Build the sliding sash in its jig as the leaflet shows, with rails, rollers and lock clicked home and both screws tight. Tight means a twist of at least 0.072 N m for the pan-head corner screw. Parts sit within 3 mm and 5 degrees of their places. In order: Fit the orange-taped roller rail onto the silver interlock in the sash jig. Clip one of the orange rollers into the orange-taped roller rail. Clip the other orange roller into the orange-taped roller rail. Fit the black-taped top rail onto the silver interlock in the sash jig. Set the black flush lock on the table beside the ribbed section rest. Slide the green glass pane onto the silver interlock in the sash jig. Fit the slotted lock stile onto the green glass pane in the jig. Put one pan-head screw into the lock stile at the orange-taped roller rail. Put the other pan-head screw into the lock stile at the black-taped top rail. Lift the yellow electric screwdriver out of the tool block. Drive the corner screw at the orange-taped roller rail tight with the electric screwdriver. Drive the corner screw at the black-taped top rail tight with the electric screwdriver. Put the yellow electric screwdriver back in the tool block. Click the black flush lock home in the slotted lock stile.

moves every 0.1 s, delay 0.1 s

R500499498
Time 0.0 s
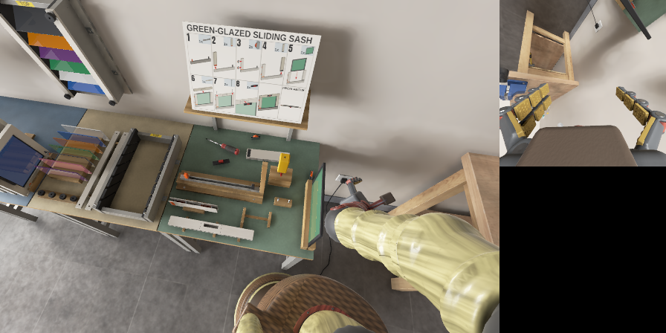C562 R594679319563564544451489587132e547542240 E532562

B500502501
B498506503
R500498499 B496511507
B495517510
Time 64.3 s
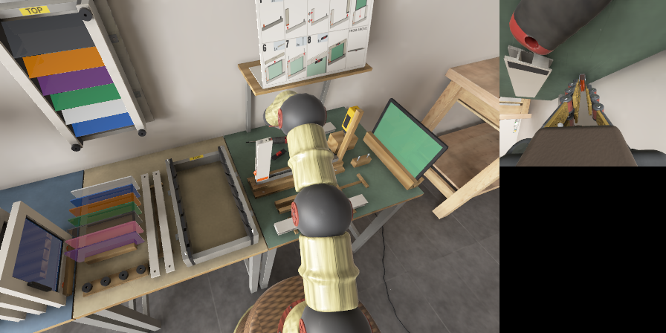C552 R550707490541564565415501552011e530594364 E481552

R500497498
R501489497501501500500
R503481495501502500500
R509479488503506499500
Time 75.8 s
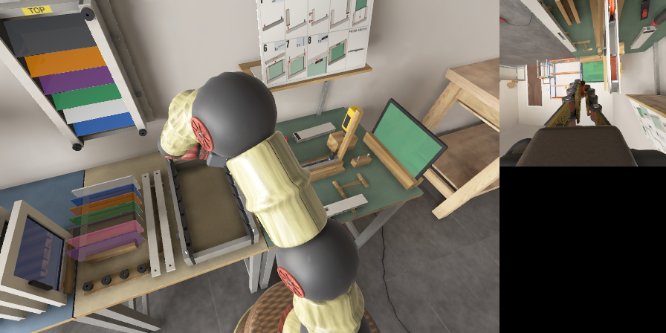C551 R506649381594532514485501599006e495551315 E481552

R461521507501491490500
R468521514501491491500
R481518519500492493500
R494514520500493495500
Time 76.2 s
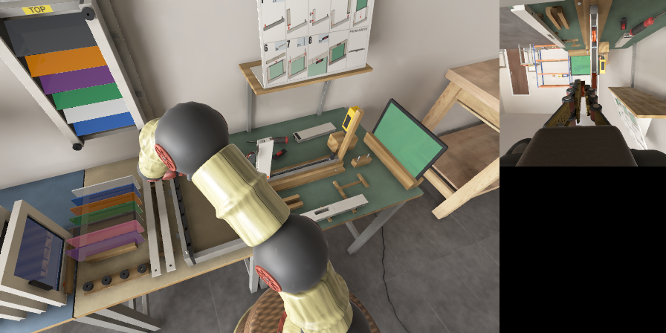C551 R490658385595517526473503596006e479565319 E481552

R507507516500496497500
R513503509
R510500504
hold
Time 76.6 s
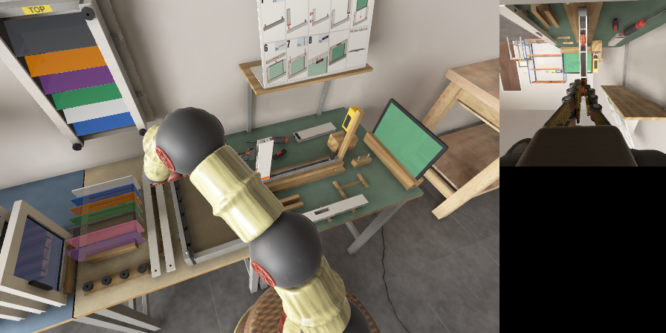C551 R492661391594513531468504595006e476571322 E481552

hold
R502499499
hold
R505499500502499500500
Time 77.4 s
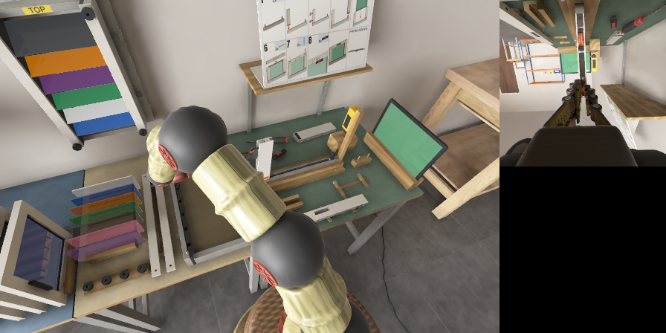C551 R495661392593512533466500594006e477570323 E481552

R511499503
R511498503500499500500
R512499503
R513500503
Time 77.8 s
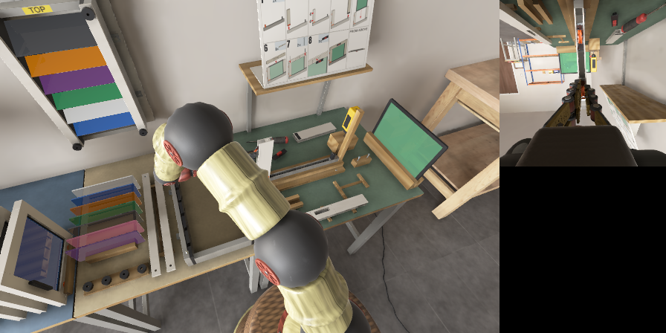C551 R499661393593512534466500594006e480569324 E481552

R512502503
R514504503
R517505504
R517506504
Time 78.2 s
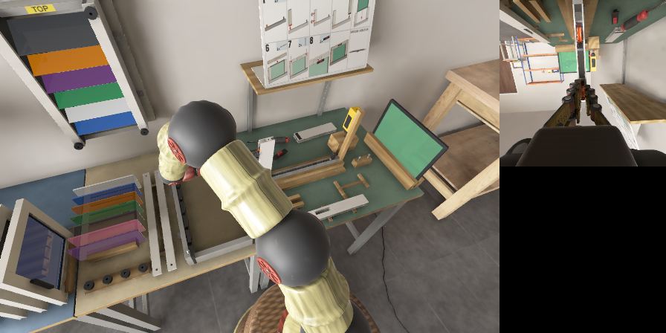C551 R502661395593510535465500594006e483569326 E481552

hold
hold
hold
R511503502
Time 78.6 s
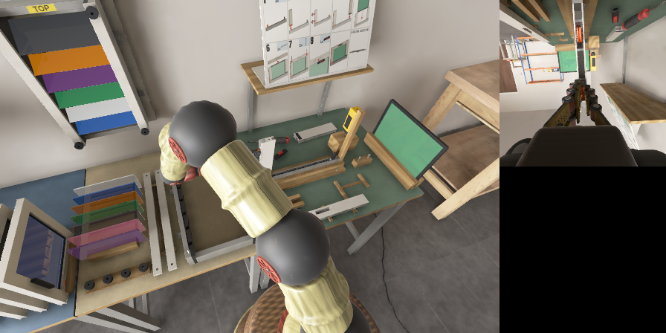C551 R503661396593510535465499594006e483570327 E481552

R506501500
R503500499
R500498497
R500498497499500502500
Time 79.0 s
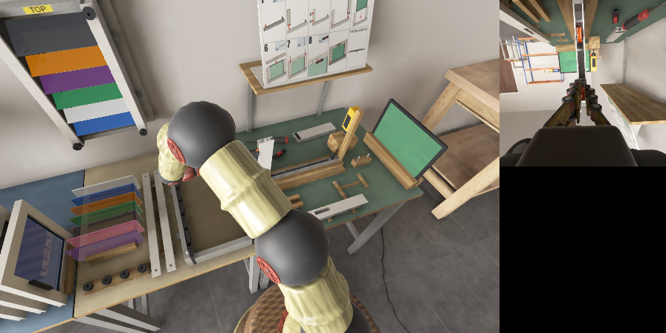C551 R501661395593510534466500594006e481570325 E481552

hold
hold
hold
hold
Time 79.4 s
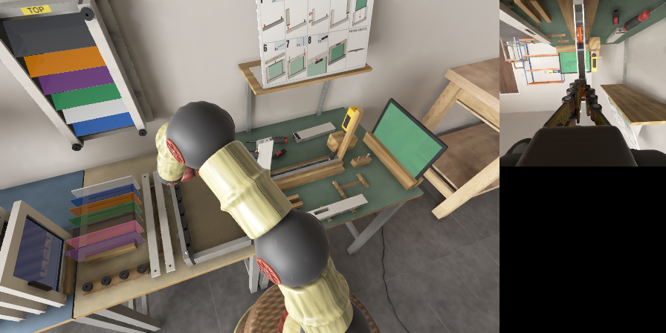C551 R500661394593511534466500594006e480569324 E481552

hold
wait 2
R500498499499500501516
hold
hold
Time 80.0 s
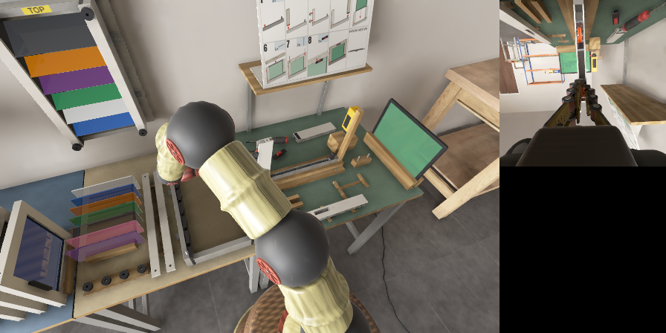C551 R500661394593512534466500594006e480569324 E481552

hold
hold
hold
R500499499
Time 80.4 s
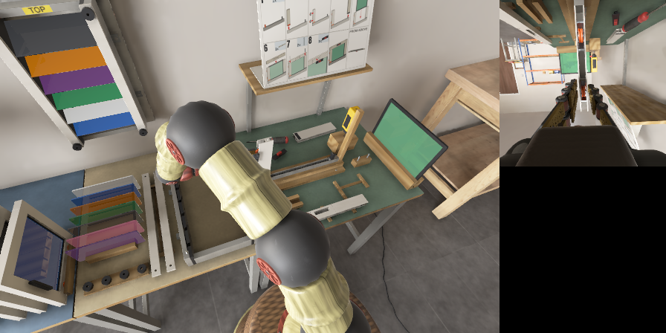C551 R500661394593512534466500594022e480569324 E481552

R492498496
R484497493
R483496491
R487496489
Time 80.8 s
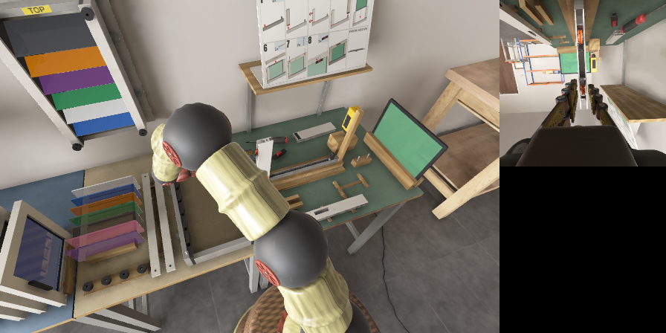C551 R496661392593512534466500594022e478569323 E481552

R497497482
R506498474
R513499465
R516499460
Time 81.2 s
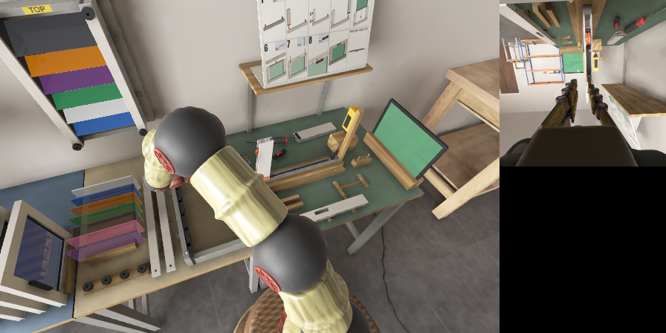C551 R494660385593512534466500594022e477567318 E481552

R517499459
R516498462
R512499470
R508499481
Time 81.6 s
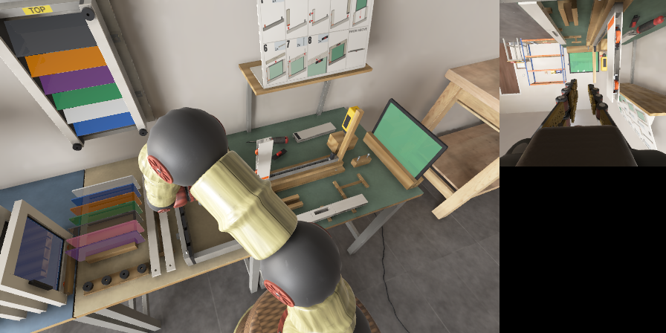C551 R500660368593512535465500594022e479562311 E481552

R505499490500501500500
hold
hold
hold
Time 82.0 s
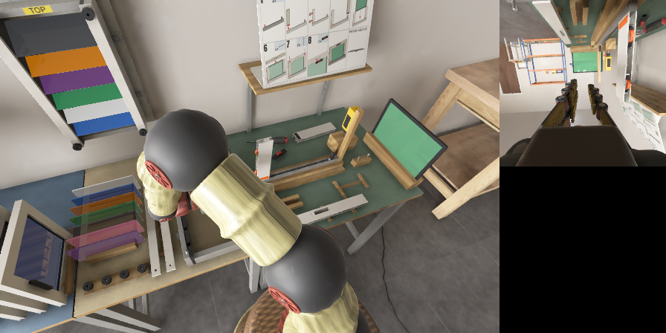C551 R502660363593512534465500594022e479560308 E481552

hold
hold
R503498500
hold
hold
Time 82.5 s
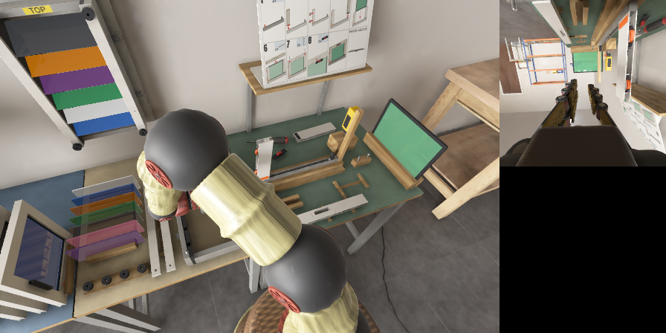C551 R502660363593512534466500594022e479560308 E481552

hold
hold
B500495500
B500486500
B500477500
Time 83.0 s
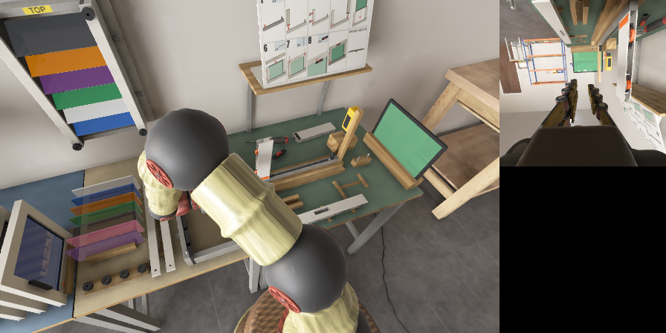C551 R502660363593512534466500594022e480560309 E481552

B500468500
B500459501
B500451501
B500444500
